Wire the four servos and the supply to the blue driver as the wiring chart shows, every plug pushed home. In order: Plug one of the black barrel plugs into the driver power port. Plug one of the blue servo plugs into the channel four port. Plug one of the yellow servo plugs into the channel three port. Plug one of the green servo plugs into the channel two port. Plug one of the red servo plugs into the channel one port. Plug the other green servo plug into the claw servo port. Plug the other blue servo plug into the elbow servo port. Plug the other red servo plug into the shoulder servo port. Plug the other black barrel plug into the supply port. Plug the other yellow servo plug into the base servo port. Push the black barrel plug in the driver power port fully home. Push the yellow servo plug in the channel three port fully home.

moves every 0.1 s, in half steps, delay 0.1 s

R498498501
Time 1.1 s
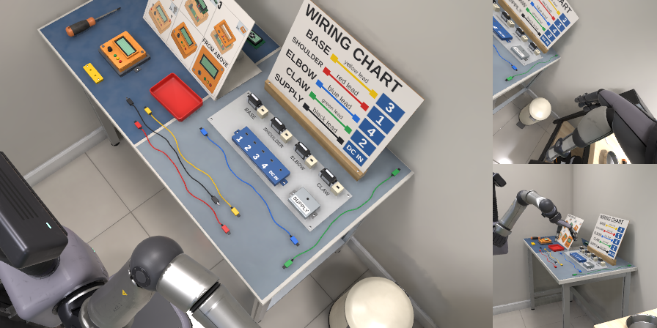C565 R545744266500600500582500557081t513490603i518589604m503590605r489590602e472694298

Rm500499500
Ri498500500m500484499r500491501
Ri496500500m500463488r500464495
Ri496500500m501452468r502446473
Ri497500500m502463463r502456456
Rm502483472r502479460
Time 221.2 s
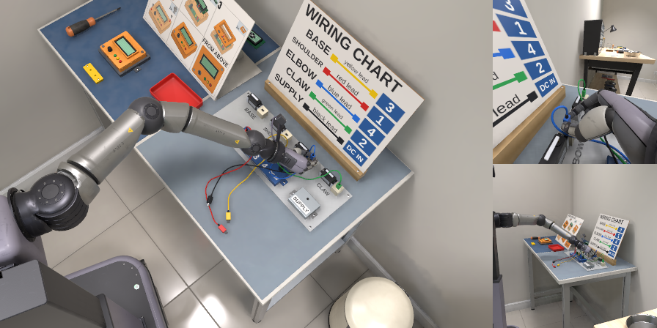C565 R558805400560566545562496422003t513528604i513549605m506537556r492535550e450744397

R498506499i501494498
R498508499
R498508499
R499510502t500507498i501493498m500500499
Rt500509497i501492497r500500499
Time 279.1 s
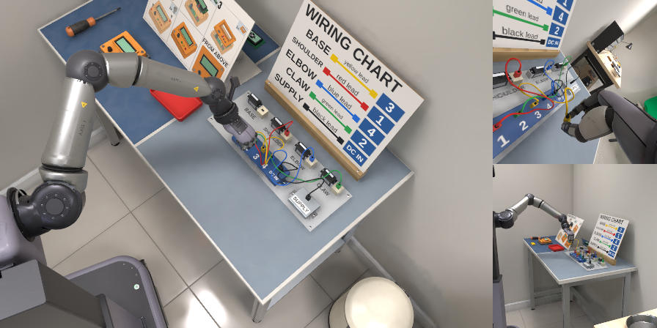C565 R511785404504600505576500435003t513528604i513550605m506537555r492535549e426706401

R540502639547516456500t501509497i501492497m500500498r500501498
R535508627548516452500
R528518609548516450500t501510497i501491497
R519536583540512458500
R511558553525508472500
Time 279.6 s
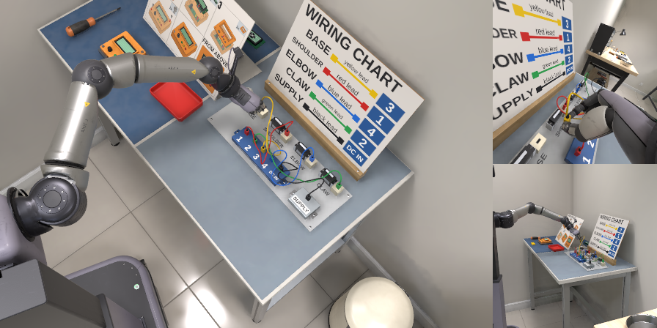C565 R521786435538585535567500426003t513528604i513549605m506537553r491536547e422725408

R507568527512504487500
R503562509t500507498i501492497
R502544501t500504499i501495499
R499522498t500503499i500496499m500500502r500499502
hold
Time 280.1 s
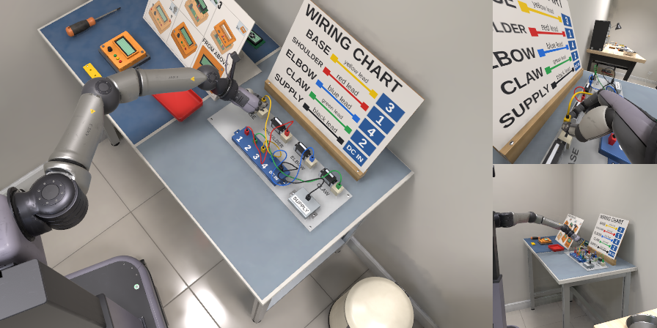C565 R523799442550576542564501423003t513528604i513549605m506537553r491536547e422742408

Ri501496499m500500503r500499502
Rr500499502
hold
R499500498
R499508498501500498500
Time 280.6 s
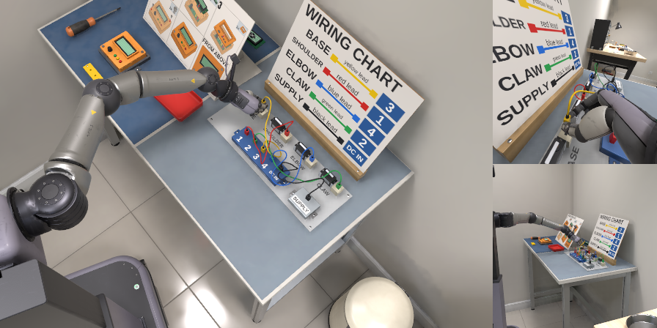C565 R523800442550576542564501423003t512528604i514550605m506537556r492535550e423742408

R498516499499500496500
R496522499497502495500
R496520499497502495500
R497512497
R499504498
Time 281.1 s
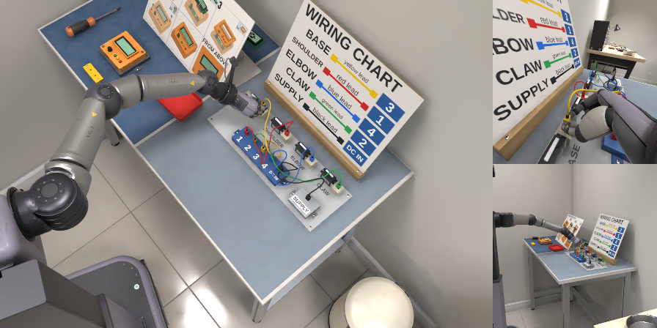C565 R523803442552575541564498423003t512528604i514550605m506537556r492535550e422747408

R499500498
hold
hold
R499500498501504498500t501505499i501494498
R499502498503508497500r500501499
R498504499502508494500m500500499
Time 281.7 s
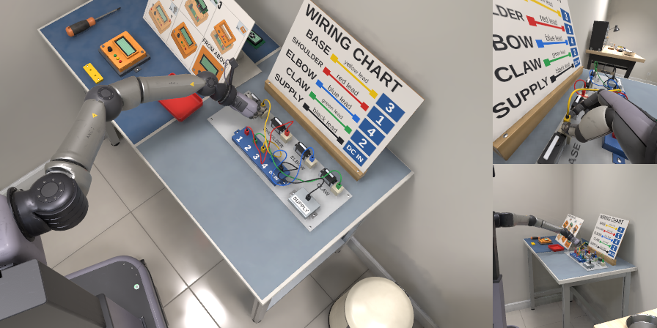C565 R523804442552575541564498423003t512528604i514550605m506537556r492535550e422748408

R498504499
R498506499i500494498r500500499
R498506499
R498508499
R500510500t500507498i501493498m500500499
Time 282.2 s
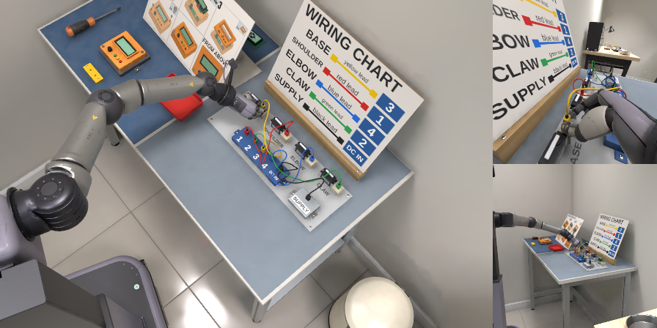C565 R523806442556573539560496420003t513527604i513549605m506537555r492535549e423751407

Rt500509497i501492497r500501499
Rt500510497i502490497m500500498
Rt500511497i502488496
Rt499512496i502487495r500500499
Rt499513496i502486494
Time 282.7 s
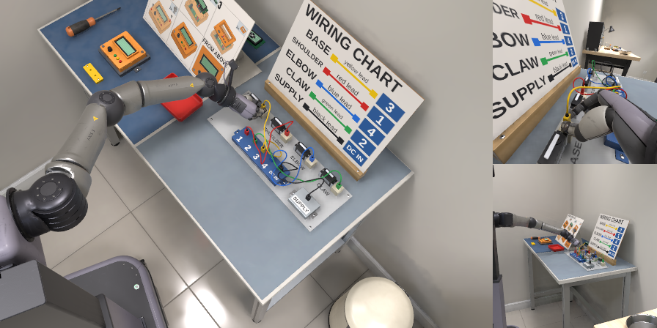C565 R523806442556573539560496420002t514528604i514549605m506537553r492536548e423752407

hold
R498508501497498497500t500519493i504481491
R496514501493496489500t500521491i504479490
R495518503491494487500
hold
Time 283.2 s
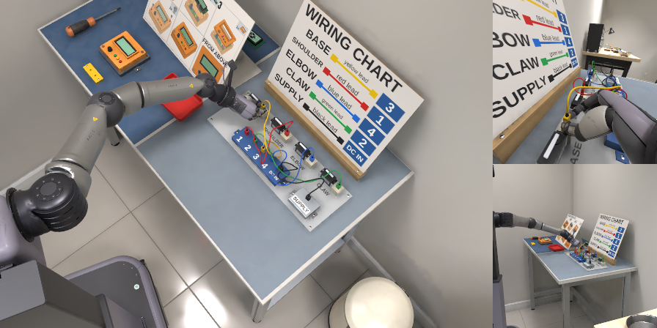C565 R523806442558572539561494421002t514529604i513548604m506537553r492536547e422753406

hold
Rt498519492i504478489
Rt497519492
hold
Rt497520492i505476488
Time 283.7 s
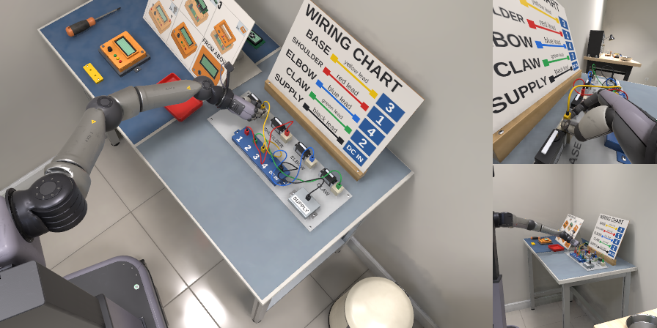C565 R523807442560570538562489422001t516530603i514549605m506537553r492536547e422756406

R498516506492498498500
R498520508485496493500
R498520508487496494500
Rt497521491i505476487
hold
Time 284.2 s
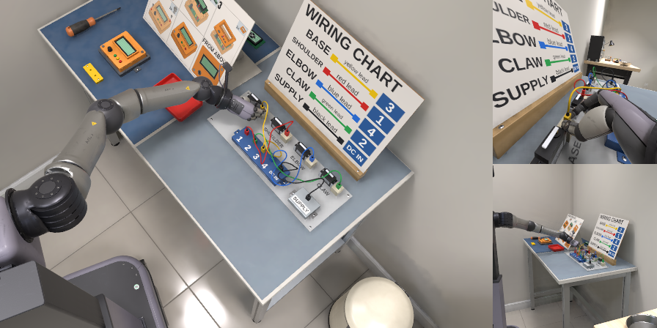C565 R523808442562570535563483424001t515530604i513549605m506537553r492536547e422759405

hold
R501514504501498504500t497522490i505474486
R501516504t498523489i506473485
R501516504501500504500
R501516504501500504500
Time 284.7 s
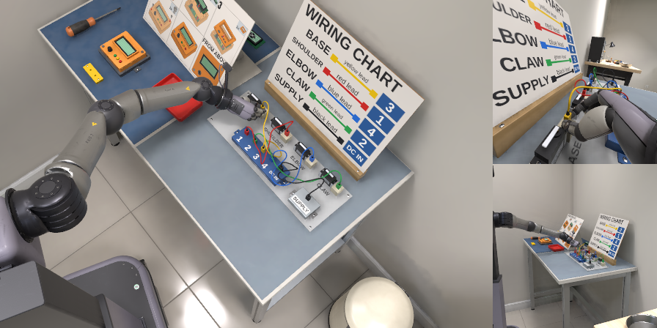C565 R523808442562570535563482424001t515530603i514549605m506537553r492536547e422759405

hold
hold
hold
R499506502t497523490
R498498499
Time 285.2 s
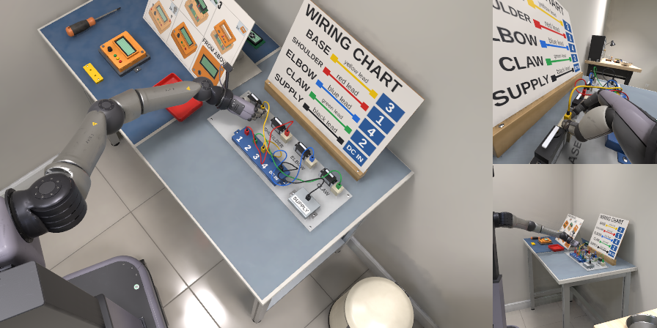C565 R523808442561571536563484424000t515530603i513549605m506537553r492536547e422758405

R499506502
R499514504t497524489i506472484
R499516504
hold
R499508504
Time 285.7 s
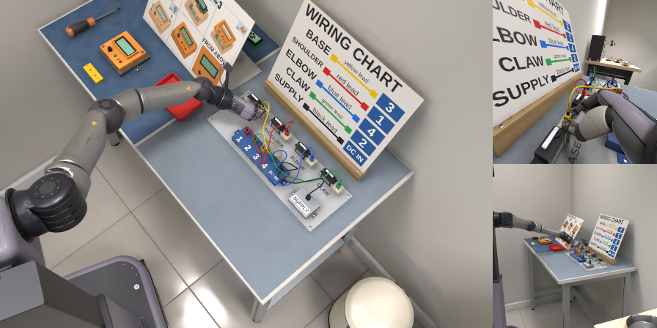C565 R523808442561571536563484424001t514530603i513549605m506537553r492536547e422758405

R498504501t497518493i504478490
R498502499t499506498i502492497
Rt500499500i500501500
Rt500498500i499502500
Rt499497500i499503500
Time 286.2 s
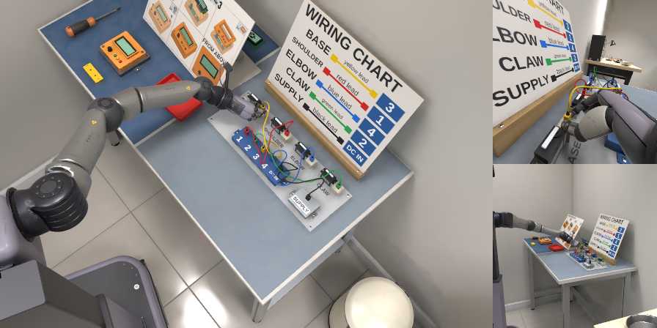C565 R523808442560571536564484424003t515529604i514551605m506537553r492536547e421758405

R498502499t499496500i500503500
Rt499495500
Rt499494501i500501500
Rt498494501
Rt498494501
Rt497493501
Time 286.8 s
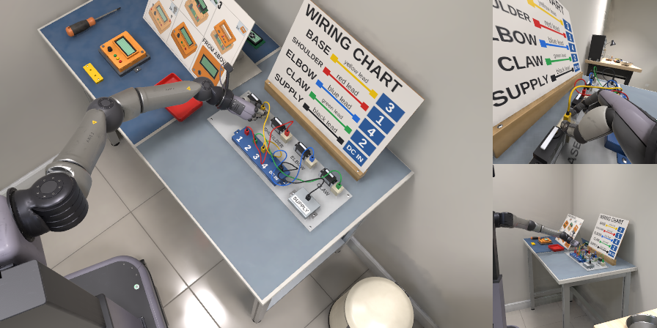C565 R523808442560571536564484424006t516527603i513554605m506537553r492536547e421757405

hold
Rt497492501
hold
Rt496492502
R490494499505500504500
R481478492516500511500t496491502
R466456481520500516500t496492501
R452434471518500516500
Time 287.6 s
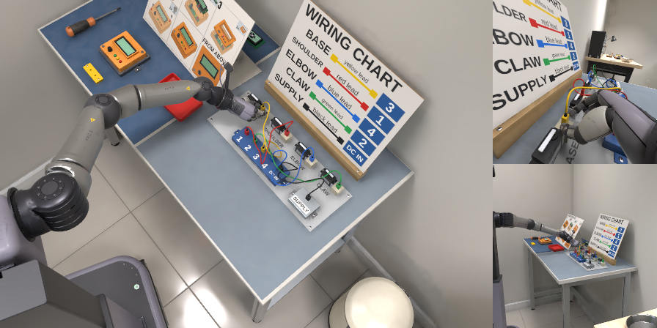C565 R522807441559572538564488424009t514524604i513554605m506537553r492536547e420755406

R440418463511502512500t499500500i500501500m500499503r500499502
R432406463503502509500t501503500m500500505r500499504
R425404457t501504500i499502500r500499504
R420410445499500504500m499500503r500499505
R424424425i500501500r500499504
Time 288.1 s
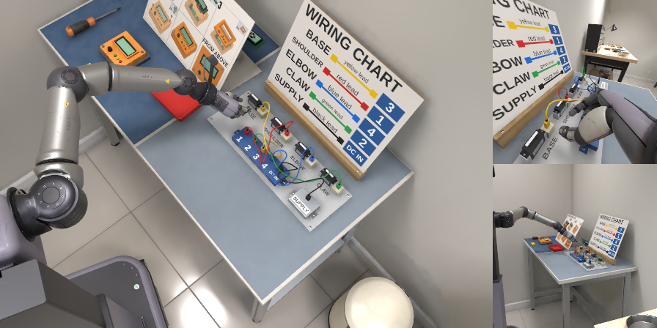C565 R509791435552574544564500423013t512521604i513555605m506537557r492535550e405731409

R434440405m499500502r500499504
R452458388m500500502
R475474376
R495488375m500500502
R514494383m500500502
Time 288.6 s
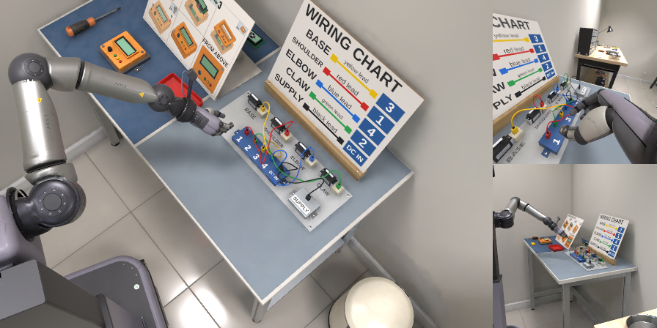C565 R497778414551574544564501423012t513522604i513556605m505537560r492534555e394712403

R523498401
R526500420m500500502
R520500446m500500501
R511500470
hold
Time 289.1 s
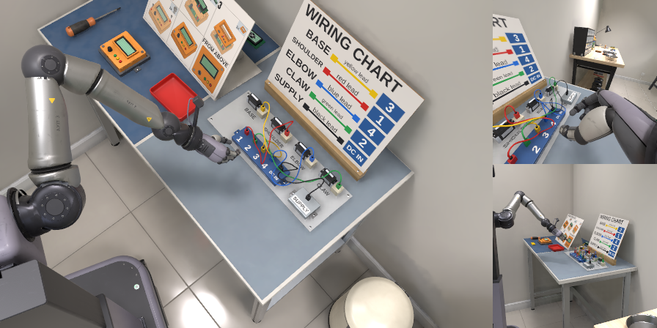C565 R502778393551574544564501423012t513522604i513556605m505536562r492534555e406700400

hold
hold
R516504494t500502500i500498500
R535510488t500506499i500495499
R557520484t500502500i500498500e567518507
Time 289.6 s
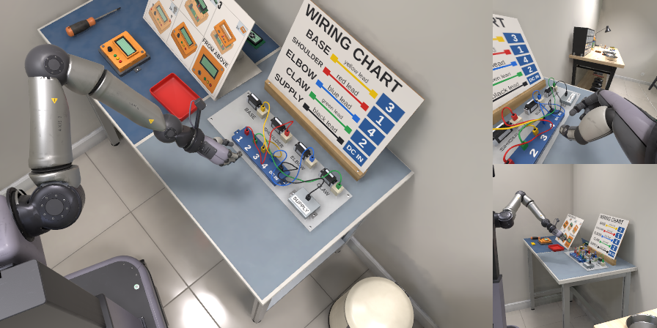C565 R504778392551574543564501423011t513523604i513556605m505536562r492534555e408700400

R571528479t501507499i501494499e582524506
R584536479t500499500i500502500e596532501
R589544481t500498500e603538497
R590552485i499503501e597552498
R581558493e584562498
